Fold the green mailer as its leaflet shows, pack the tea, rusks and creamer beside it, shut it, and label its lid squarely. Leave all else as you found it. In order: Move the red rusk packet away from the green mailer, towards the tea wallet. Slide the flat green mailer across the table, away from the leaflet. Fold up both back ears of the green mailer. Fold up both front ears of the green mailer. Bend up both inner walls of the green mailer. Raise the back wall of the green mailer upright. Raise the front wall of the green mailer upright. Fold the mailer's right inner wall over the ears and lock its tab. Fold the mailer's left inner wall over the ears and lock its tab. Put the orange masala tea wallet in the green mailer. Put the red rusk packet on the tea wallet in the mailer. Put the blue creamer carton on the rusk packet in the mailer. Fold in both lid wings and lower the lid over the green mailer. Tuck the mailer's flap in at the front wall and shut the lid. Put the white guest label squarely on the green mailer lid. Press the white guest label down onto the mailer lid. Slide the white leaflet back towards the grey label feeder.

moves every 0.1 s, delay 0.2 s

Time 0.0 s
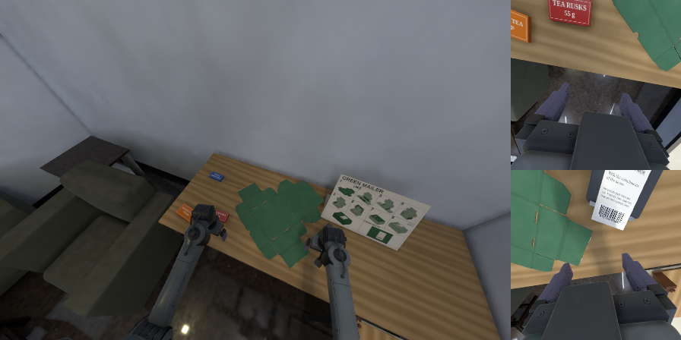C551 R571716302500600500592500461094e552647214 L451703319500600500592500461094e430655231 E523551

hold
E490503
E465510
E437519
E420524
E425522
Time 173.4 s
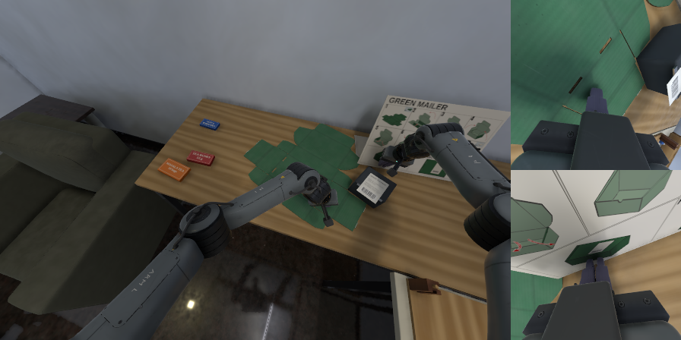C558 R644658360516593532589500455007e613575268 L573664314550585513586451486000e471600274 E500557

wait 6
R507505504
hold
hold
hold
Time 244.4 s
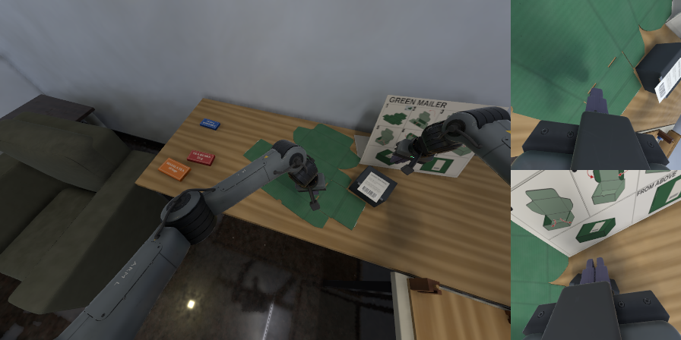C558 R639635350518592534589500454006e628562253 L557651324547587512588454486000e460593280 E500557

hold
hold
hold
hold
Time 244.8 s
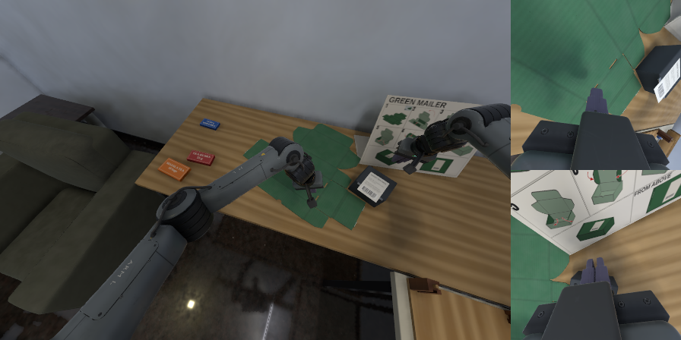C558 R639635349518593533589499453006e627562254 L557651324547587512588454486000e460593280 E500557

L500500500
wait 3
R500499500 L500499500
R500495500e500492500 L500495500e500495500
R500488501e500486500 L500488500e500488500
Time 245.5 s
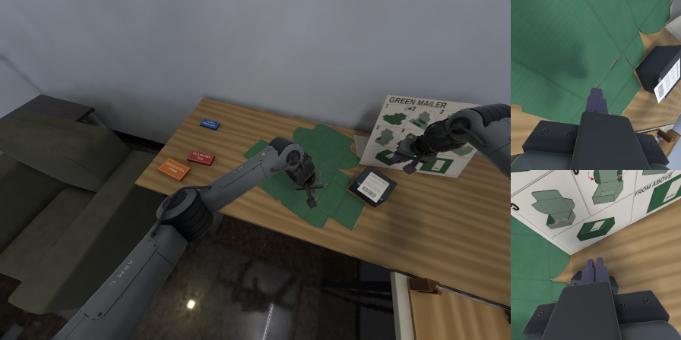C558 R639635349518593533589499453006e627562254 L557651324547587512588455486000e460593280 E500557

R500482501e500482500 L500482501e500482500
R500478500e500479499 L500478501e500479500
R500476499e500478499 L500475500e500478501
R500480500e500481499 L500479499e500481500
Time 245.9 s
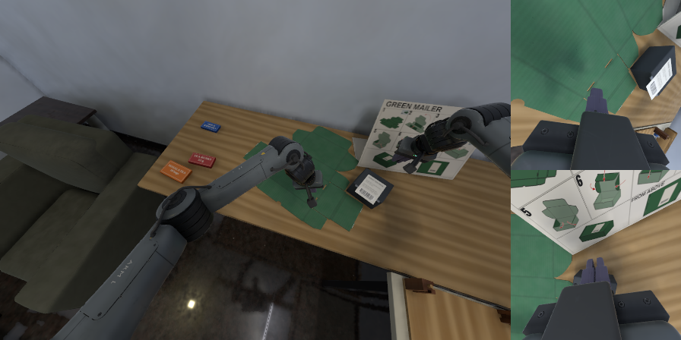C558 R639634349518593533589499454006e627561254 L557650324547587512588455486000e460593280 E500557

R500480500e500481500 L500481500e500481500
R500481500e500481500 L500482500e500480500
R500481500e500481500 L501481500e500480500
R500481500e500481500 L500481500e500481500
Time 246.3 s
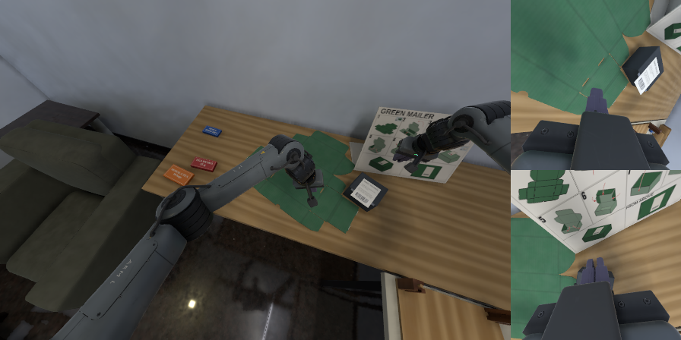C558 R639634349518593533589499454006e627561254 L557649324547587512588455486000e460592281 E500557

R500482500e500481500 L500482500e500482500
R500483500e500482500 L500483500e500483500
R500482500e500483500 L500482500e500483500
R500483500e500483500 L500483500e500483500
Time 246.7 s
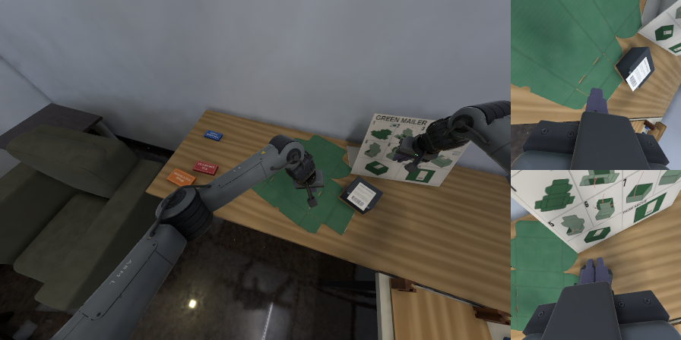C558 R639634349518593533589499454006e627561254 L557649324547587512588455486000e460592281 E500557

R500484500e500483500 L500484500e500483500
R500483500e500483500 L500484500e500483500
R500484500e500483500 L500484500e500483500
R500483500e500483500 L500483500e500483500
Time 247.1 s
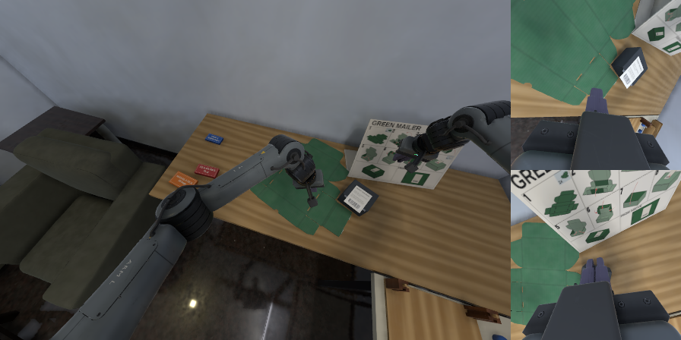C558 R639633349518593533589499454006e627561254 L557649324547587512588455486000e460592281 E500557

R500485500e500484500 L500485500e500484499
R500490500e500486500 L500490500e500487499
Le500493499
hold
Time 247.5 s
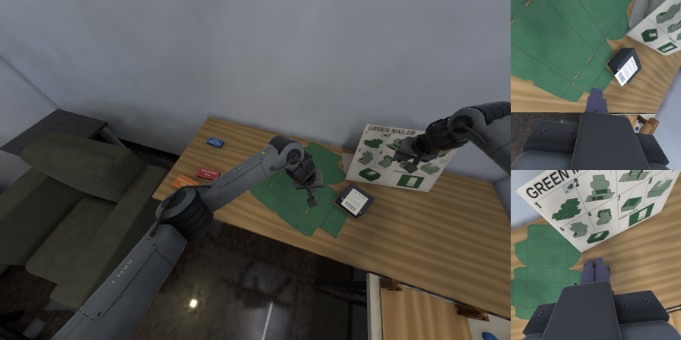C558 R639635349518593533589499453006e627561254 L557651324547587512588454486000e460593280 E500557

hold
hold
hold
B500501498
B501505489
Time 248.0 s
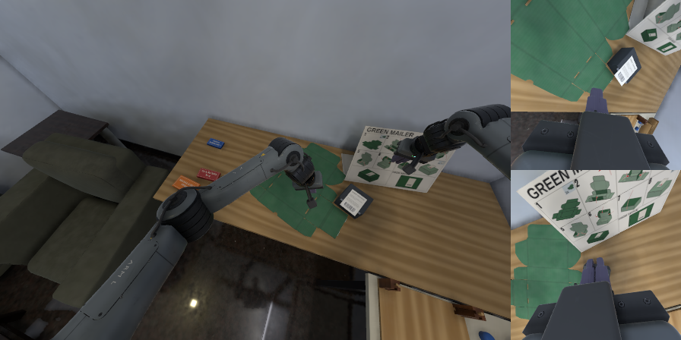C558 R639636349518593533589499454006e627561254 L557652324547587512588455486000e460593280 E500557

B502511473
B503518456
B503523444
B504525439
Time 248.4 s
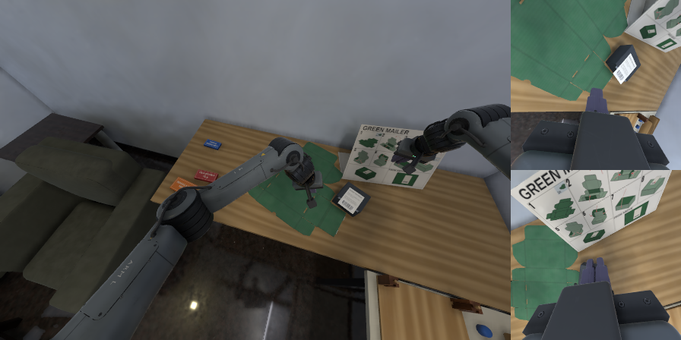C558 R639636349518593533589499454006e627561251 L557651324547587512588455486000e461593281 E500557

B505525439
B504523444
B503518455
R500500500 B502512471
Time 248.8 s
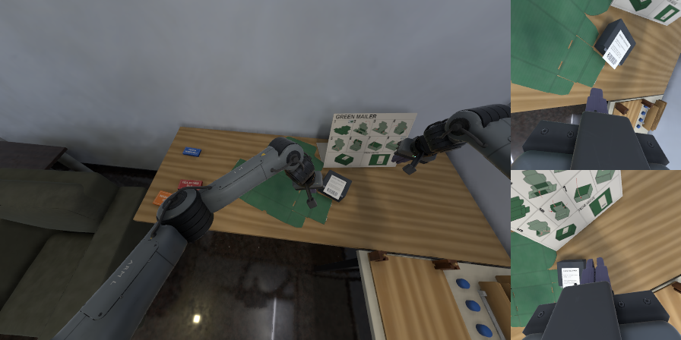C558 R639636349518593533589499453006e627561251 L557652324547587512588455486000e461593281 E500557

B501505488
hold
hold
hold
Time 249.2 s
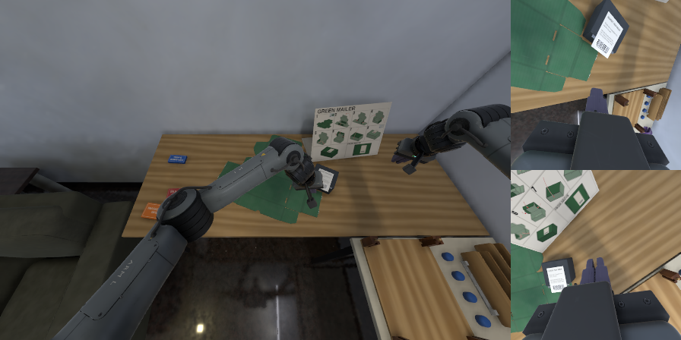C558 R639636349518593533589500454006e627561254 L557652324547588512588455486000e460593280 E500557

hold
hold
R479509496498496502500 L484506507501499502500
R459517491495493503504 L468511513503498505500
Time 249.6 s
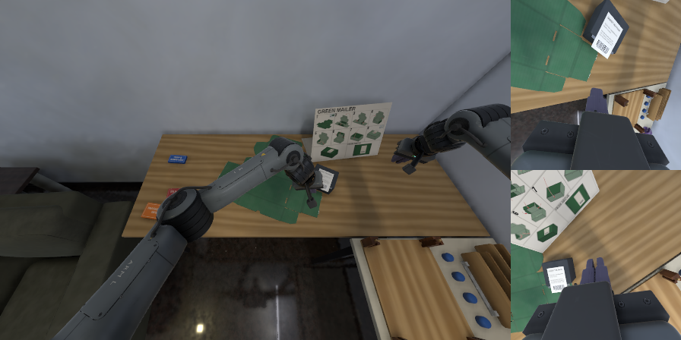C558 R639636349518593533589499454006e627561254 L557651324547587512588455486000e460593280 E500557

R450521489494492504504 L460514515503497506500
R451520489494491504503 L462513516503497505500
R453519489494492504497e493505509 L464512515503498505500
R452519490494492504496e492503510 L464513515503498506500
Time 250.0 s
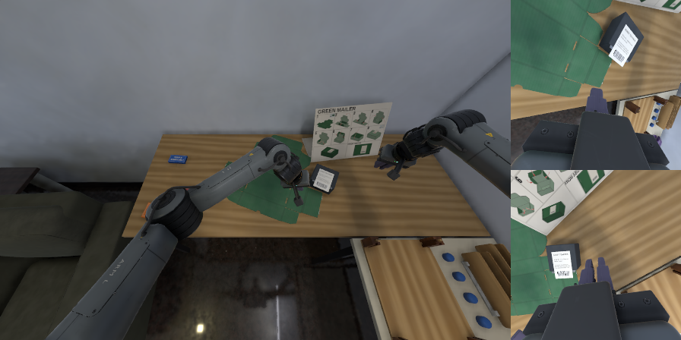C558 R619644345509596527594501465010e626564256 L542657331540590517592462488000e451596282 E500557

R452520490494491504500e491504511 L463514516503497506500
R453520488494491504495e488506512 L463513515503497505500
R453519488494492505500 L463512514503498505500
R453520490494492505500 L463513515502498506500
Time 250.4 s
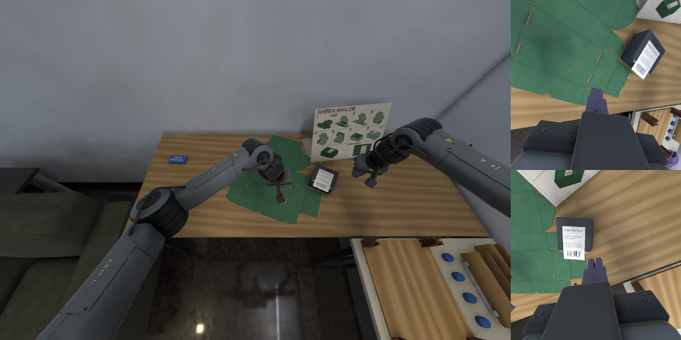C558 R598653340501598519597504477000e622567261 L525663337531592523595470490000e441597282 E500557

R453520490494492504500 L464513515502497506500
R454520489495492504500 L464513515503497505500
R456522490495492504500 L466516514503498504500
R458525491495493503500e479512515 L468518514502498504500
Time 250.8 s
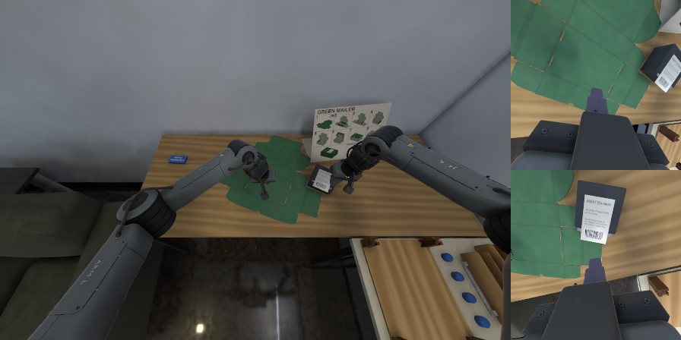C558 R577662336492599510599509489000e615572267 L509669344523593528597479492000e434598282 E500557

R461527493496495503500e478512515 L471520514502498504500e490502499
R464530494497496502500 L473522514502499503500
R467533495498496502500 L476525513502499503500
R470537496498497502500 L478529512
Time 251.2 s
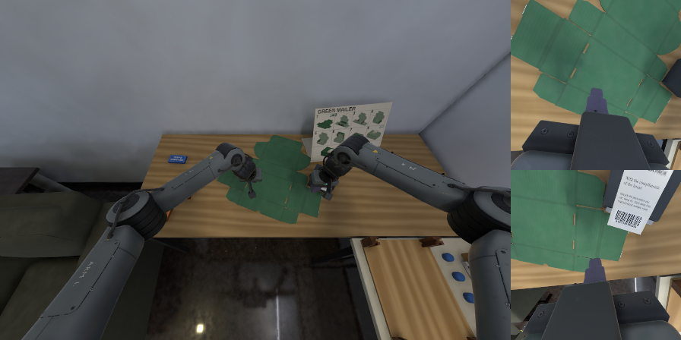C558 R559674332488599503599512497000e605578274 L495678351517594531599484494000e429599281 E500557

R474540497499498501500 L481530512
R477539499 L484529512501499501500
R487524499 L491518506
R497508500500500500500 L498506502
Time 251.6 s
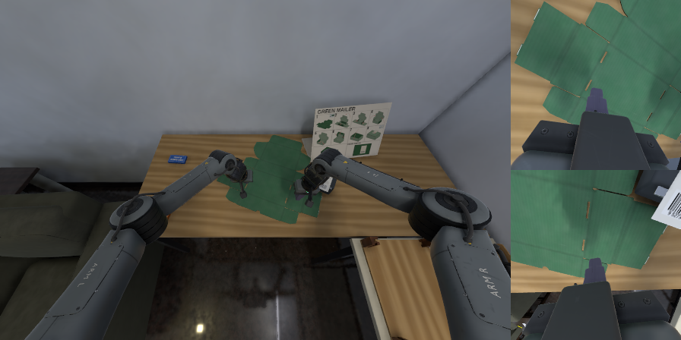C558 R546691331486599500599514500000e594588277 L487691356514594532599487495000e431603279 E500557

R502500501
hold
hold
hold
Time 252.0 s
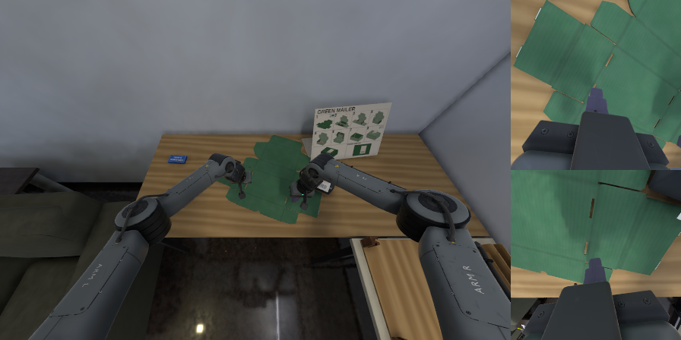C558 R546693331486599500599514500000e593590277 L486693357514594533599487495000e431604279 E500557

hold
R500499500
hold
hold
hold
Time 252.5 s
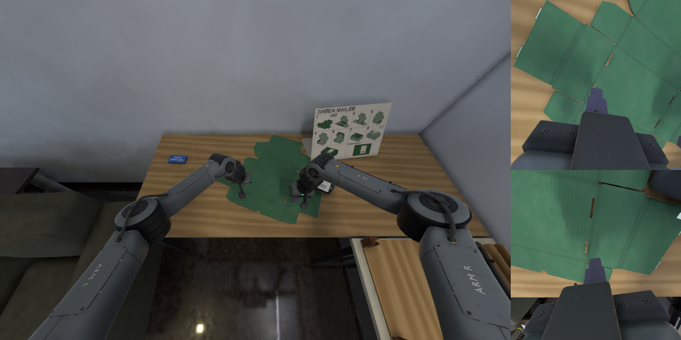C558 R546693331486599500599514500000e593589277 L486693357514594533599487495000e431604279 E500557

R500515499e495505501 L499515500
R499529499e489513500 L499528500
R498528498e488515500 L500529498
R499520499 L500520499
R500510501 L500510501
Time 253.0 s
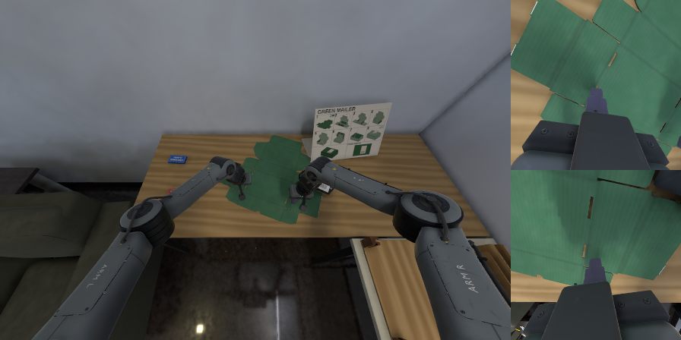C558 R545701330486599500599514500000e589594278 L486700356514594532599487495000e436607278 E500557

hold
hold
hold
R501505500 L500506500
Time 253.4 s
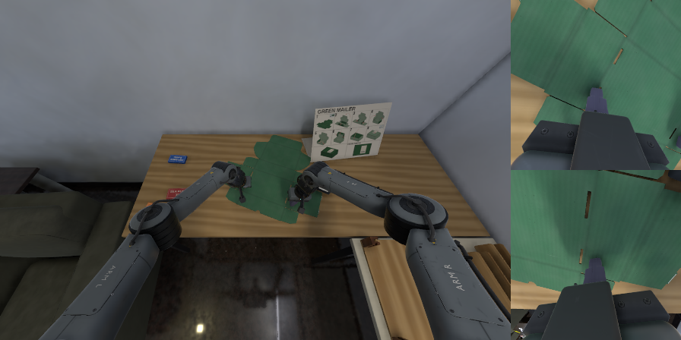C558 R545704330486599500599514500000e588595278 L486703356514594532599487495000e437608277 E500557

R499507498 L498508498499500500500
R490507490 L488509486493500500500
R479507480 L477510473486500500500
R472508474 L469512463482500501500
R471508474 L470512460481500501500
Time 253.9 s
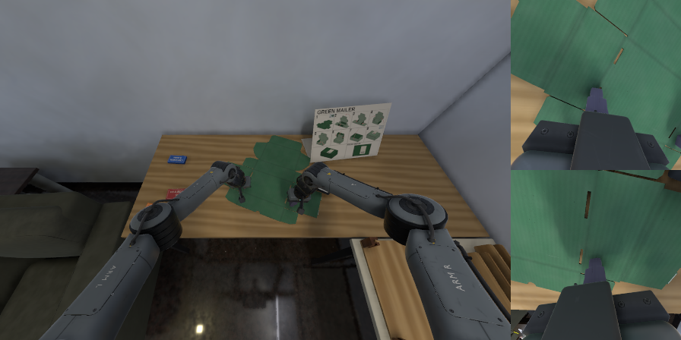C557 R544705329487599501599513500000e588596276 L484704354515595527599486496000e436608277 E500557

R476508477 L474512457484500501500
R480508477 L476511454488500501500e470506495
R483508476 L477511452492500501500e459509490
R487508477 L482510455
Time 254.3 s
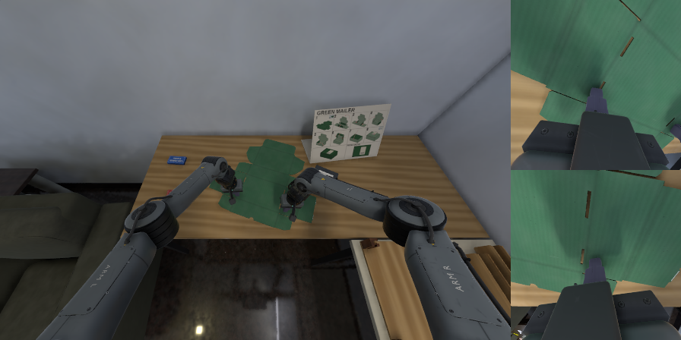C557 R535705323487599501599513500000e588597276 L474704341515599505599485499000e429607277 E500557

R492508478 L487510456
R496508478 L492510456
R500508477e508501496 L497510454
R504508476 L501510452
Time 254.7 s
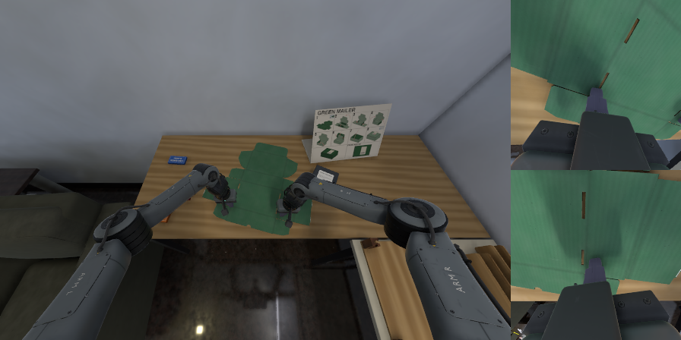C557 R531705317487599502599513500000e590598275 L468704327514599502599486500000e412611271 E500557

R508508476 L506510451
R511508477 L509510454
R510508482 L508510467
hold
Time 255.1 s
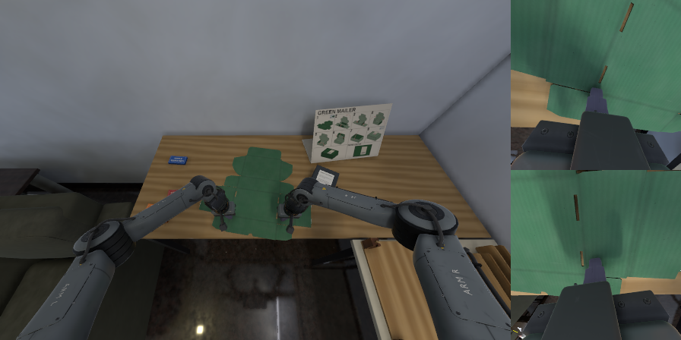C557 R532705311486599502599514500000e595597273 L469705312514599502599486500000e405615265 E500557

L502509487
hold
R504508491 L502509486
R503507487 L502509475e494503495
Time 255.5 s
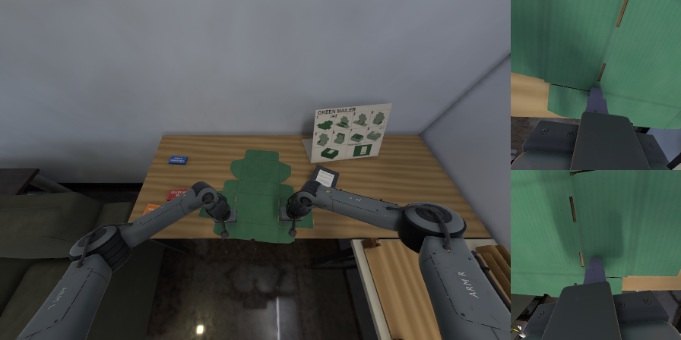C557 R533705309485599501599515500000e596597273 L470705308514599502599486500000e404616264 E500557

R503507483 L503509463e490504491
R503508483 L504510460
R503508485 L504510466
L503509474
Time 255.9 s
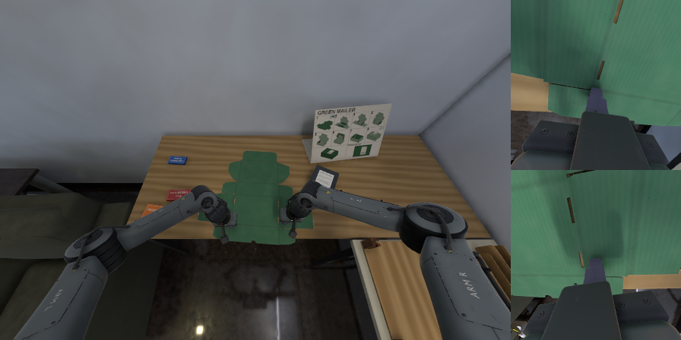C557 R534705307486599501599514500000e597597272 L471705301514599502599486500000e401616262 E500557

L501509483
hold
hold
R502498493499501500510 L499497492499501500510
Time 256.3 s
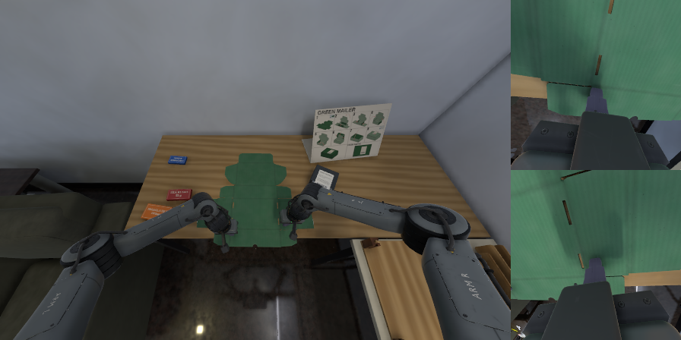C557 R534705306486599501599514500000e598598272 L472705296514599501599486500000e400617261 E500557

R502489495499501500516 L498486495499501500520
R502483504 L497481509
R502481517501500499526 L495481525500500501532
R504486523 L492487536501500501500
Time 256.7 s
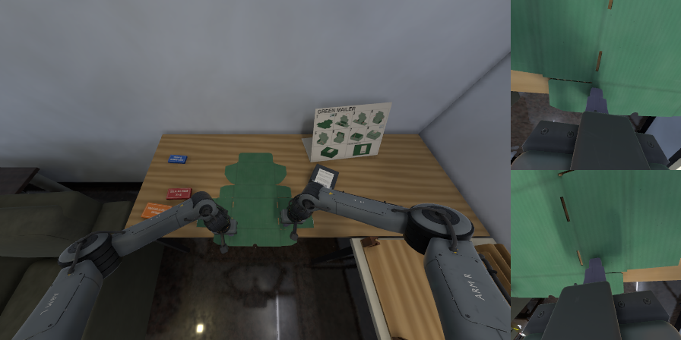C558 R535702305486599500599514499011e599595273 L471701295514599500599486499006e399615263 E500557

R505491526500501499514e490492508 L490494540501501501517
R506495530501501499500e488491509 L489496543501501502500
R506496536501501499514 L489496547501501501513
R507496539501501499500 L489497548501501501500
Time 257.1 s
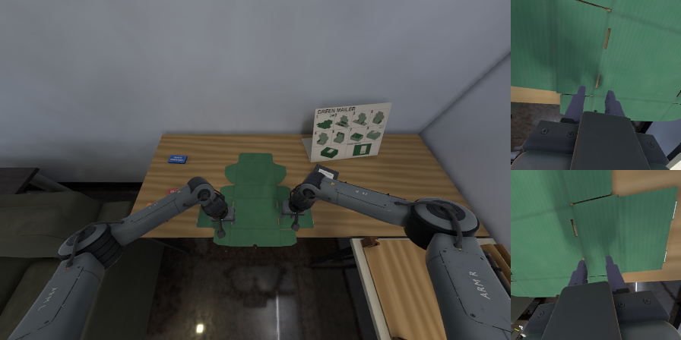C558 R536696316487599501599513499043e596591276 L468696311513599501599487498045e404610268 E500557

R506496538502501498514 L488497546502501502513
R507497538 L489497546
R507497536501501499500 L489497545501500501500
R506498530501501499500 L491498538501500501500
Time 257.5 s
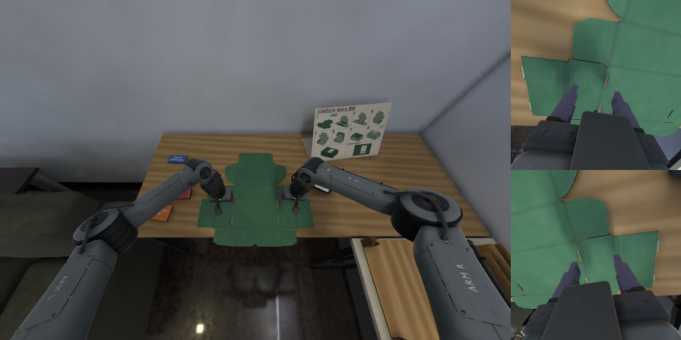C558 R539694332489599503599511498071e586590280 L463694332511599503599489497070e415604276 E500557

R505499524 L493499529501500501500e533484513
R504499520501500499500 L493501524501500501500e539483513
R503499516 L493499522
R502499509 L497498512501500501500
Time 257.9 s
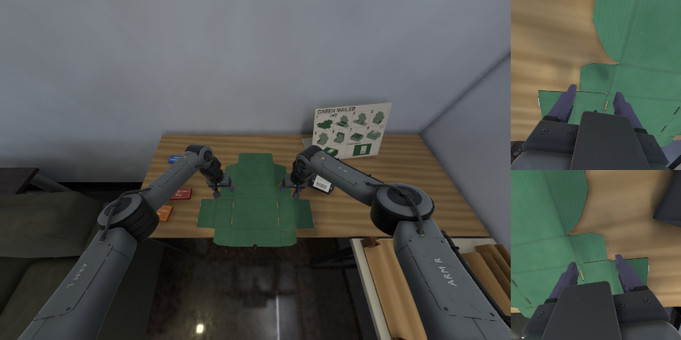C558 R542693345490599504599510497071e575590283 L459694347510599503599490496070e431597282 E500557

hold
hold
R499501499
hold
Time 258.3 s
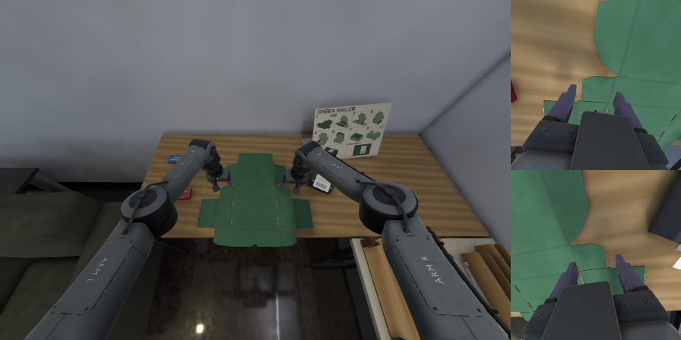C558 R543693349491599505600509497071e572591283 L458693352509600504600491496070e438596283 E500557

R499502500 L500502499
R496514497501500499500 L500513494501499500500
R492527494501499499500 L501526489501498500500
R492529494500498500500 L501528489
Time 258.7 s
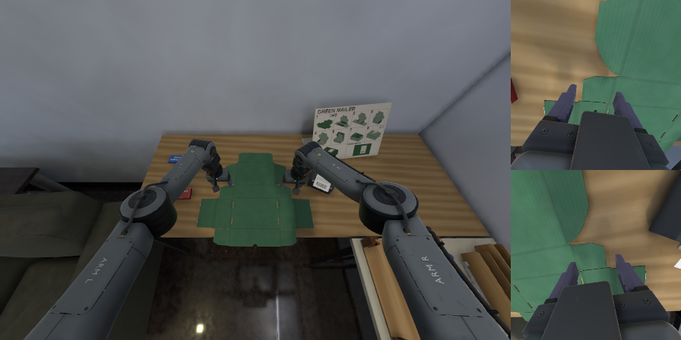C558 R542694349491599505600509497071e571592283 L458694352509599505600491496070e435598282 E500557

R495522497 L503522494500499500500
R498511501 L502511500
L501503501
R500503501501500500500
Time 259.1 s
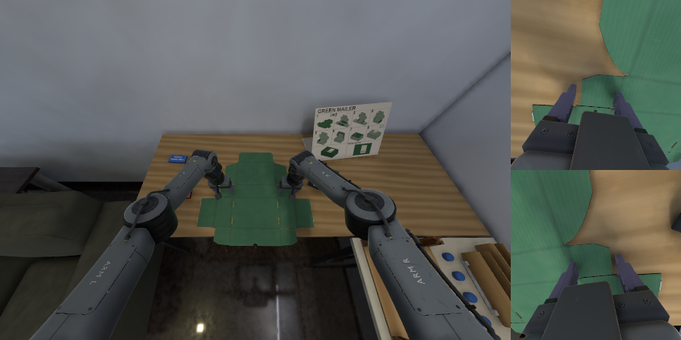C558 R539704346492600505600509499071e564598281 L459704348508600505600492498071e439602280 E500557

hold
hold
R494502501 L506502500
R489501501 L511502500
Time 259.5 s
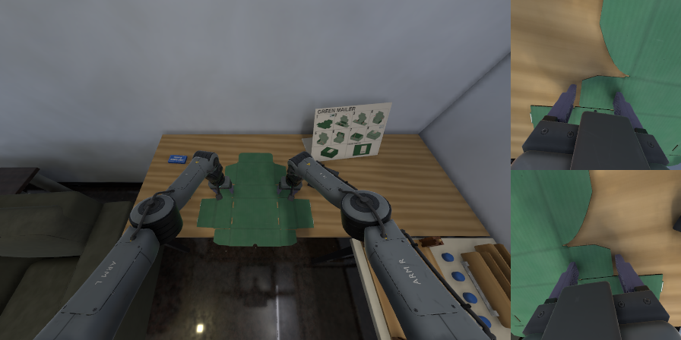C558 R539704346493600505600507498071e563598281 L459704348508600505600492498070e440602280 E500557

R489501501 L512501500
hold
hold
hold
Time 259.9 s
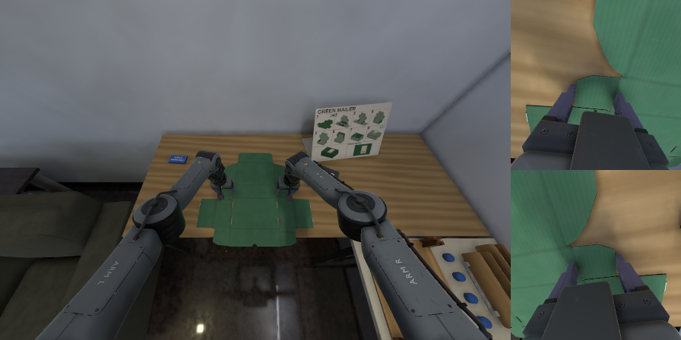C558 R537704347493600505600507498071e561599281 L460704348507600505600494499072e442602280 E500557

R497498500 L508498500
R497495500 L508495500
R494488500 L508488500
R491482501e513485505 L508482501
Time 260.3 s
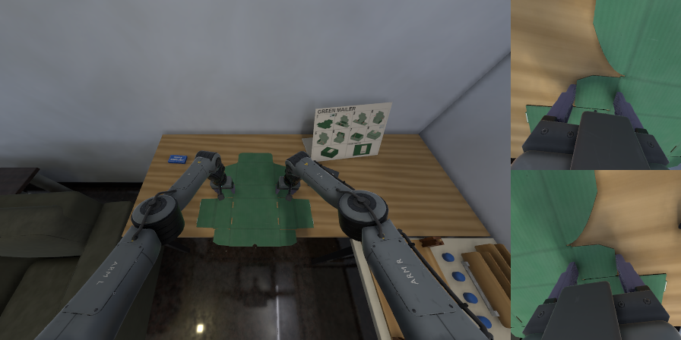C558 R538704347493600505600507498072e563598281 L461704348507600505600493499072e440602280 E500557

R487478501 L512478501
R486478500 L515478500
R488486500 L512486499
hold
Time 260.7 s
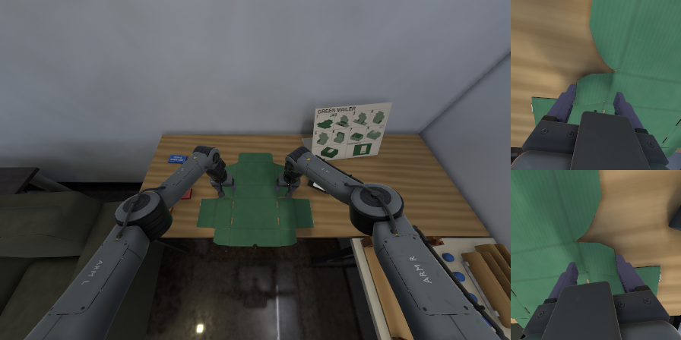C558 R535695347494600506600507498072e567591283 L463695348507600505600493498072e432599282 E500557

L505500499
hold
hold
R503503499 L496503499
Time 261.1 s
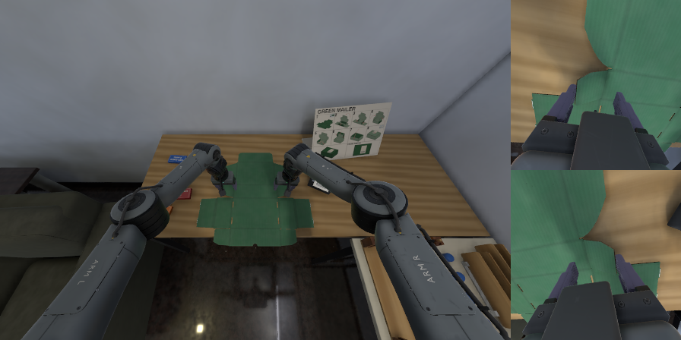C558 R534694347493600506600507499072e567591283 L464694348507600505600493498071e432598282 E500557

R511508498 L489508499
R515521499 L485521500
R512530500 L488531501
R500522499 L500522499
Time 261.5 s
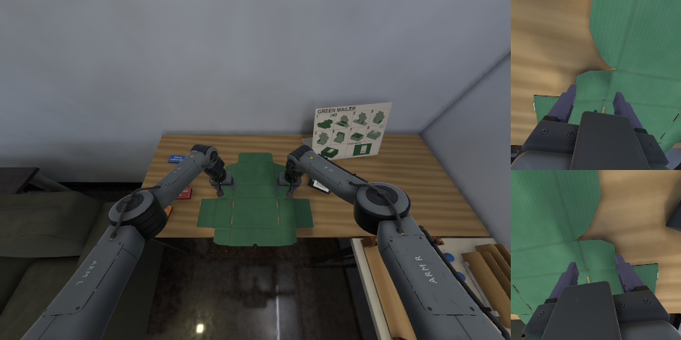C558 R538698347492600506600508499071e568594282 L460698348508600505600492498070e432600281 E500557

R490507500 L511506500
R489493502 L511493502
R492485501 L508485501
R489480500 L510480500
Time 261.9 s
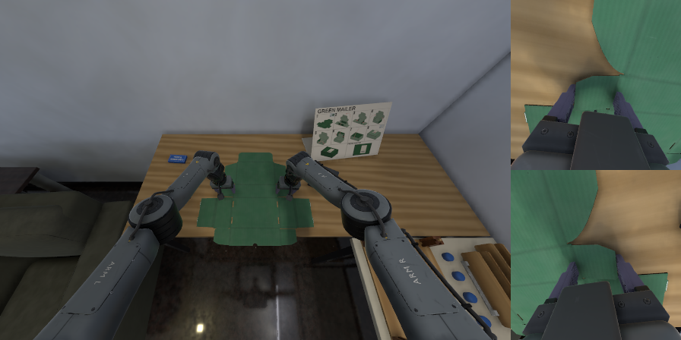C558 R537703347492600506600508498071e564597282 L462703348508600505600492498071e438602280 E500557

R487479500500499501479 L513479500500500499479
R484481500 L516481499
R482483500500500501461 L518483499500501499460e499490503
R479486500500500505500 L520486500500501495500
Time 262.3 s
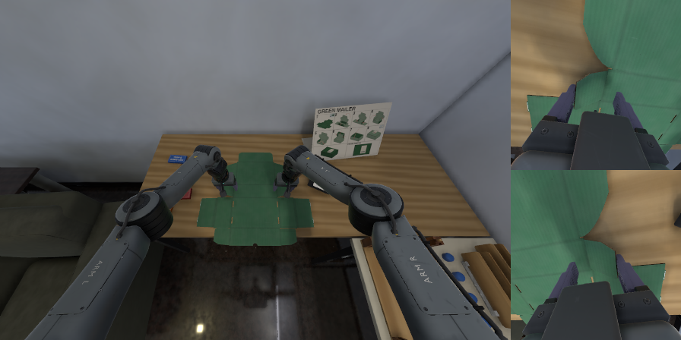C558 R532694347492600506600508499067e566592283 L467694348508600505600492499065e433599282 E500557

R479491500500500509472 L520491500500500491473
R482497500500500510500 L518497499500500490500
R484502500500499510500 L516502499500501490500
R484506500500499510500 L516506500500501490500
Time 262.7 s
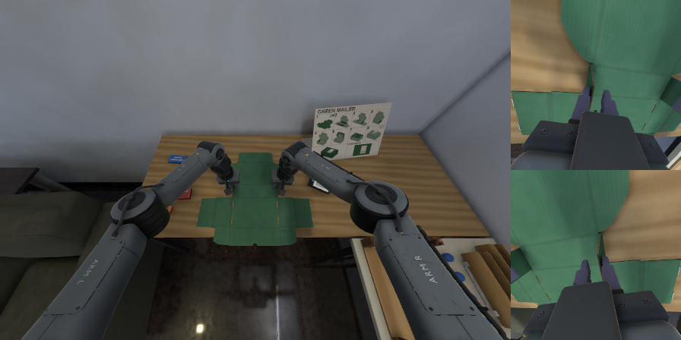C558 R523690347482598506598518499025e568591283 L475690348519598506598481498024e432598282 E500557

R484509500500500509500 L517509500500501490500
R483514500500500507500 L518513499500500492500
R484517500500500505500 L516517499500500495500
R488519500 L512520499
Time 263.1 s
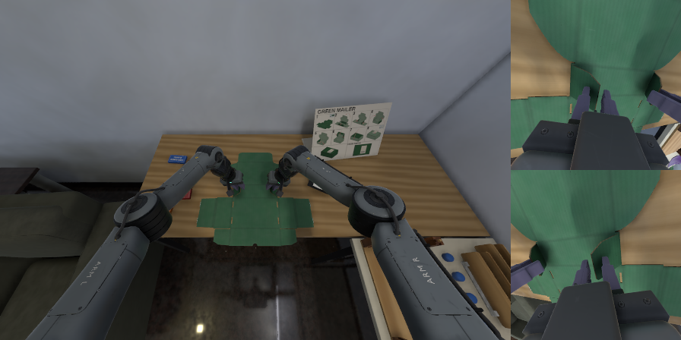C558 R516694347469595506595531500025e566596282 L483694348533594505595468497024e434601281 E500557

R492519500501500501500 L508520500
R495513500 L504513500
R500505500500500500508 L502504500500500500509e510499499
R505492500e514492503 L497493500e476499503
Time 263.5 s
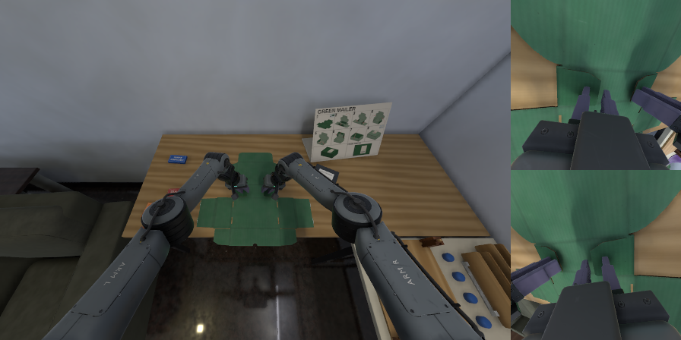C558 R512701347466594506594534500024e557600280 L486701347534594505594466497024e449602279 E500557

R510480500e532486506 L491481500e452497505
R517475501500500497507e530483505 L483474502500499503507
R522478500500500491500e518482505 L477476502500499509500
R523485488499500490504e523485502 L477485489499500510505
